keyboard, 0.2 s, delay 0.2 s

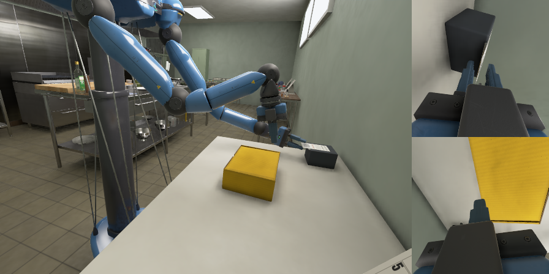R 258 226 682, 22 97 -9, -89 24 38, 0. L 485 323 911, 82 17 -55, 16 -99 -5, 26. Base. Camera 400, 2 32 95, 100 -5 0

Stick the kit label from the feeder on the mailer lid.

L> x26
